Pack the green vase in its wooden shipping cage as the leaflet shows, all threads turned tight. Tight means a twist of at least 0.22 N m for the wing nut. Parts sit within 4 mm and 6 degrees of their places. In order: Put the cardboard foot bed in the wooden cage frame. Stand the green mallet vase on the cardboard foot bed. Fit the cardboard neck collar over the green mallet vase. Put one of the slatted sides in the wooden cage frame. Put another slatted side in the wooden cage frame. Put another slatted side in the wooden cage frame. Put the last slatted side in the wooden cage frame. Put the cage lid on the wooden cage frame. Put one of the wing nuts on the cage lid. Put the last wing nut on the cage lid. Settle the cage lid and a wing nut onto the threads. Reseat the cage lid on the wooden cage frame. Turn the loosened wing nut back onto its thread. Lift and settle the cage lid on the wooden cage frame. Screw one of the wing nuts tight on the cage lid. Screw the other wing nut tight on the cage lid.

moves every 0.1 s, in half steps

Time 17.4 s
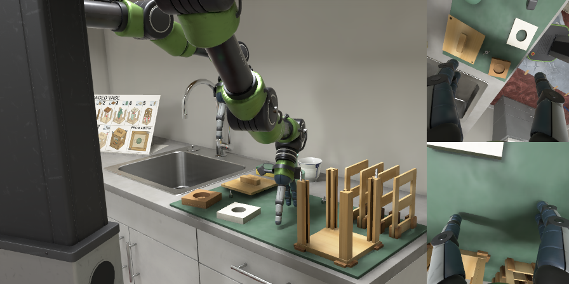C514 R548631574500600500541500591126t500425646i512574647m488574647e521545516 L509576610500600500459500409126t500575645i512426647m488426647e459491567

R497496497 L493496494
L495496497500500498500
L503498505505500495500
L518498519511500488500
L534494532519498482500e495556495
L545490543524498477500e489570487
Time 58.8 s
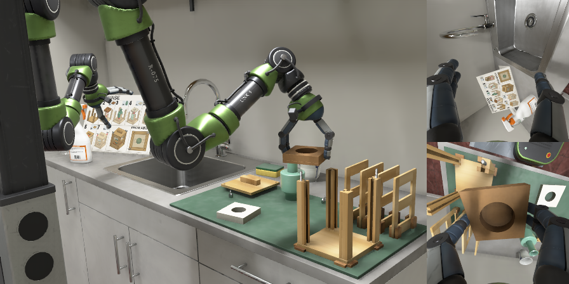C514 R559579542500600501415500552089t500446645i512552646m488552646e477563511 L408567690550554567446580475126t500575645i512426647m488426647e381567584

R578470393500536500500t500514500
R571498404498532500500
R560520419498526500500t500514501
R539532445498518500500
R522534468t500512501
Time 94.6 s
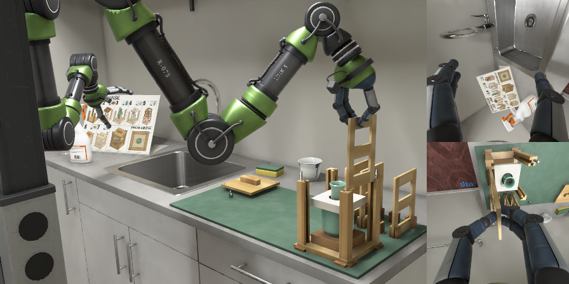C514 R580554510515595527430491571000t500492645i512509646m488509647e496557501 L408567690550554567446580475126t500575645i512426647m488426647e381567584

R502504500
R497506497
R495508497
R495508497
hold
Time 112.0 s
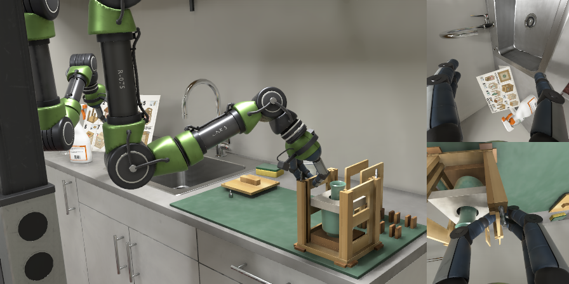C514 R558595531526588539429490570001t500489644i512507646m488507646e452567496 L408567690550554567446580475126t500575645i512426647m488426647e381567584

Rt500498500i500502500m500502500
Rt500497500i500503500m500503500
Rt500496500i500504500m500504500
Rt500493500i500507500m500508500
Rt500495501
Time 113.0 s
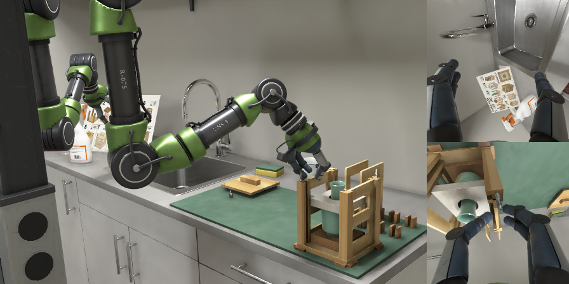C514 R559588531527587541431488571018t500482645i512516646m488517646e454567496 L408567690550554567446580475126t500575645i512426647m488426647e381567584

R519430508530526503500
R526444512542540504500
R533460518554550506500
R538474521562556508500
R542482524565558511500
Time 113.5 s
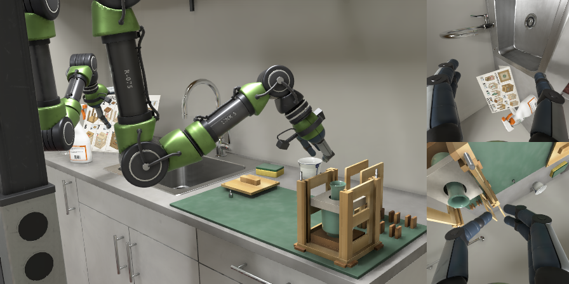C514 R565578536540571558457458580020t500481645i512518646m488518647e459567498 L408567690550554567446580475126t500575645i512426647m488426647e381567584

R544484524565560513500
R543486526564560517500
R543490526561560518500
R545492529561560522500
R545494529560560524500
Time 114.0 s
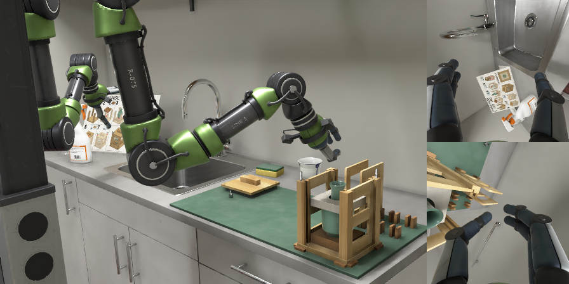C514 R576575542561548563498421562020t500481645i512518646m488518647e463567498 L408567690550554567446580475126t500575645i512426647m488426647e381567584

R545496529559560528500
R545500529558560532500
R548502532555560535500
R548506532553560539500
R548510532549560544500
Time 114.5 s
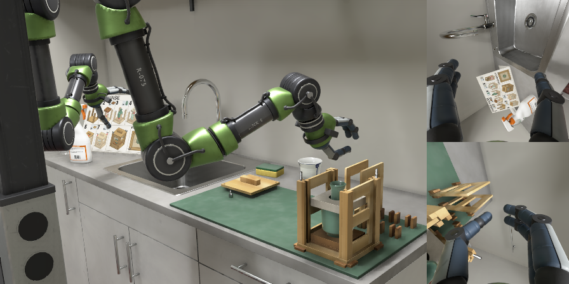C514 R587576549576541550538409516020t500481645i512518646m488518647e471565501 L408567690550554567446580475126t500575645i512426647m488426647e381567584

R548512532546560548500
R548514532544560549500
R548518532539560552500
R548520532535558555500
R549522530529558560500
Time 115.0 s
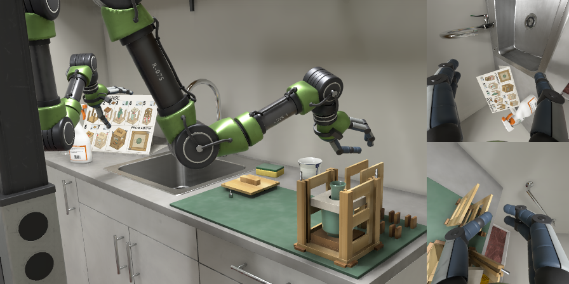C514 R598580555575558530566432467020t500481645i512518646m488518647e486561506 L408567690550554567446580475126t500575645i512426647m488426647e381567584

R547522529524556563500
R545522527520554566500
R543520526511552570500
R538518523504546571500
R534514520500540570500
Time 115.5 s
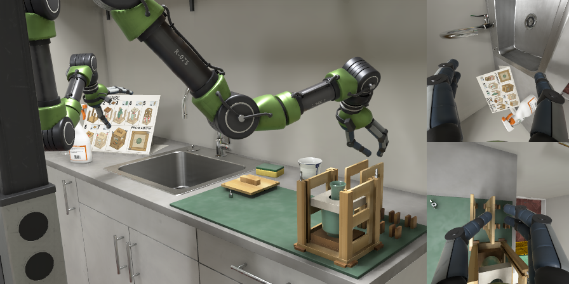C514 R607586561547588513570472434020t500481645i512518646m488518647e509547514 L408567690550554567446580475126t500575645i512426647m488426647e381567584

R525512514498532561500
R519508508497524547500
R509504504497516530500
hold
R498498500
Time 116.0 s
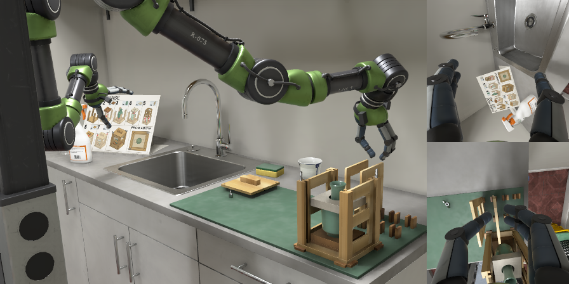C514 R610588563522597506565490425020t500481645i512518646m488518647e526529519 L408567690550554567446580475126t500575645i512426647m488426647e381567584

hold
R498498500500500500500
hold
hold
hold
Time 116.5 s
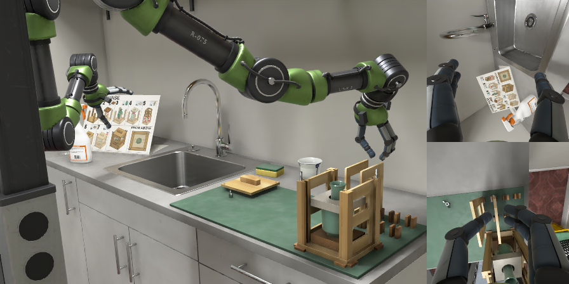C514 R610588563522597506565490425020t500481645i512518646m488518647e527529519 L408567690550554567446580475126t500575645i512426647m488426647e381567584

R496510499
R496526499502500500500
R496542499
R496548499t500504500i500497500m500496500
R496540499t500505500i500496500m500495500
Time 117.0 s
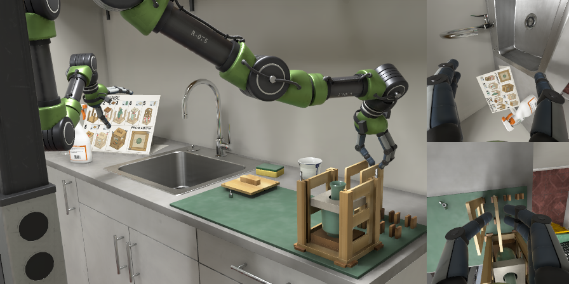C514 R610595563521597507565491425017t500483645i512517646m488516647e528528520 L408567690550554567446580475126t500575645i512426647m488426647e381567584

R496528499m500495500
Rt500505500i500496500m500495500
Rt500505500i500496500m500495500
Rt500505500i500496500m500495500
Rt500505500i500496500m500495500
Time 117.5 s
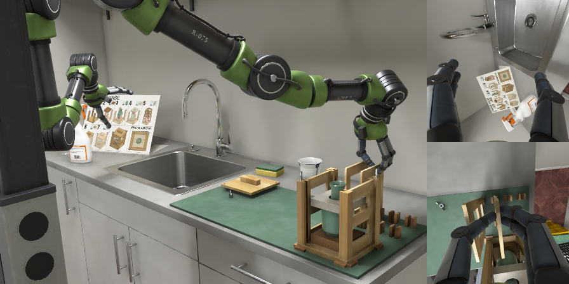C514 R610598563521597507565491425005t500489646i512511646m488510647e528527520 L408567690550554567446580475126t500575645i512426647m488426647e381567584

Rt500499500i500496501m500499500
Rt500499499i500496500
R498500500500502500500t500507497i500497498m500494497
Rt500519491i500490495m500486494
Rt500528484i500483490m500479489
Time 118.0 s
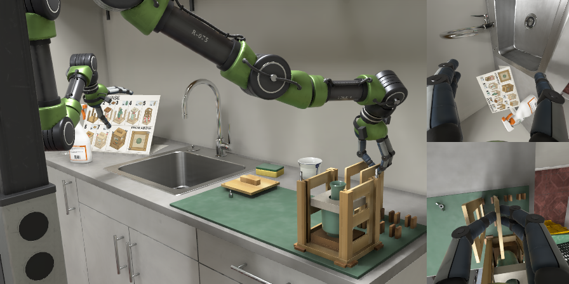C514 R610598563521597507564491424001t500492645i512509646m488509647e528527520 L408567690550554567446580475126t500575645i512426647m488426647e381567584

R496496499t500528483i500480489m500477488
R497492497t500526484m500476488
R497482497
R497464497
R496438499i500480490
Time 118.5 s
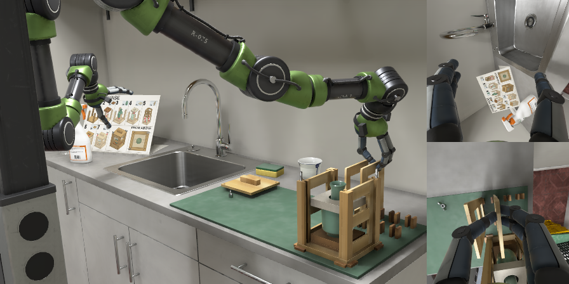C514 R610595563521597507564491424000t500492644i512509646m488509647e527528520 L408567690550554567446580475126t500575645i512426647m488426647e381567584

R496410499
R495384497500502500500
R490368491500510500500
R481362483500522500500
R470366470500538500500
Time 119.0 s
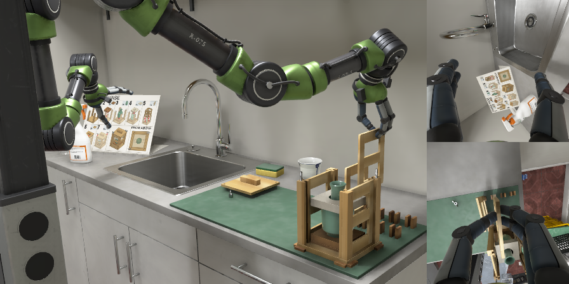C514 R608570561522597505558491419000t500492644i512509646m488509647e525531519 L408567690550554567446580475126t500575645i512426647m488426647e381567584

R460370460498552500500
R450376450498566498500
R443384444498576498500
R440400441500582498500
R438418439498586498500
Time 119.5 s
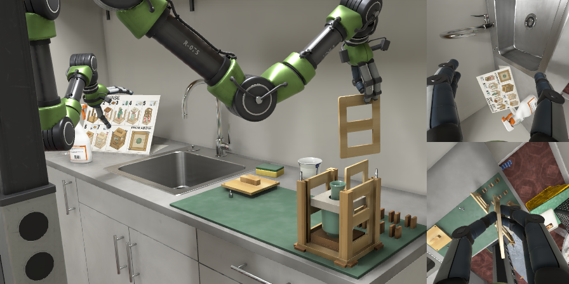C514 R598545550524597493511490401000t500492644i512509646m488509647e519538516 L408567690550554567446580475126t500575645i512426647m488426647e381567584

R439446437498586498500
R439470437498588498500
R439498437498588498500
R441520437498588498500t500525485m500476487
R444538440498580498500
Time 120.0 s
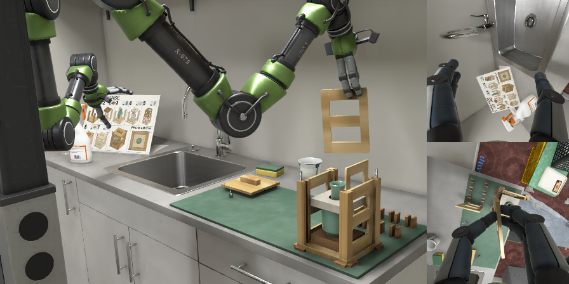C514 R585542536516596479449490414000t500492644i512509646m488509647e510546514 L408567690550554567446580475126t500575645i512426647m488426647e381567584

R451546448498572498500
R462544460498554498500
R473538473498536500500
R485526484498518500500
R492516492
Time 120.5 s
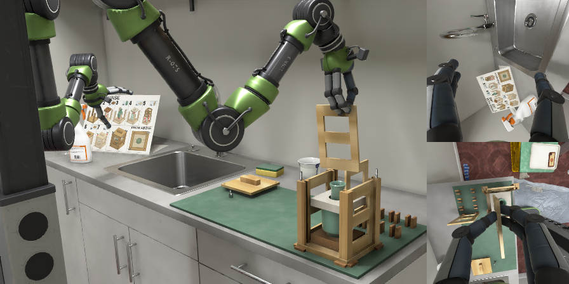C514 R578550529509596474425490435000t500492644i512509646m488509647e500554512 L408567690550554567446580475126t500575645i512426647m488426647e381567584

hold
R498502500
R498500500500500500500
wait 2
R506498499
R516498500t500525486i500479489
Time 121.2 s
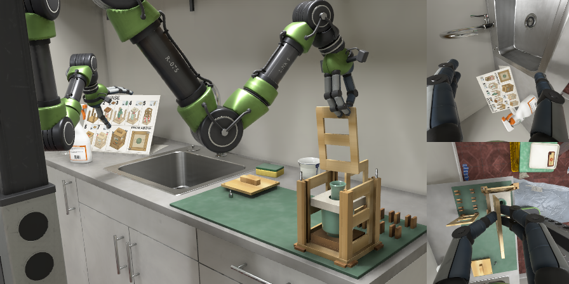C514 R578551530509596474424490435000t500492644i512509646m488509647e500554512 L408567690550554567446580475126t500575645i512426647m488426647e381567584

R534496504
R544498504
R542496506500498500500
R532498503
R516498502
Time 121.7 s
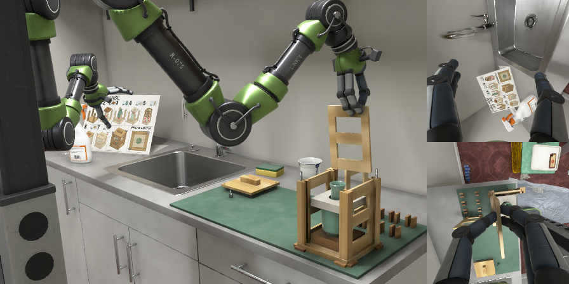C514 R587551531509596474425489435000t500492644i512509646m488509647e505551513 L408567690550554567446580475126t500575645i512426647m488426647e381567584

R504502499
R498504498
R497504497500500498500
R497504497
R498504498
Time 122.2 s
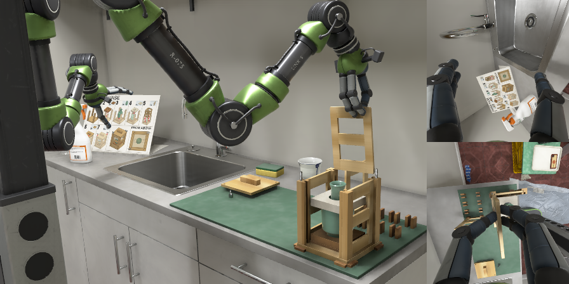C514 R587552531510596474425490435000t500492644i512509646m488509647e505551513 L408567690550554567446580475126t500575645i512426647m488426647e381567584

R498508500
R498510500
R496508499
hold
hold
